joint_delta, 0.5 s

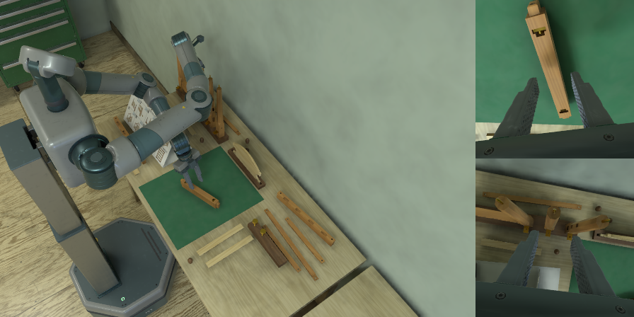R joints 86 -8 -81 68 -116 92 73, 695 171 1156, 33 0 -94, 3 -100 1, 47. L joints 59 9 -100 99 -129 66 22, 456 -132 851, 8 -29 -95, 97 25 0, 48. Torso joints 872. Base. Camera 5 -1095 2448, 35 49 -80, 83 -56 2

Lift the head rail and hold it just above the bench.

R506486502480495499515500 L467469508443468484535500 B500500500
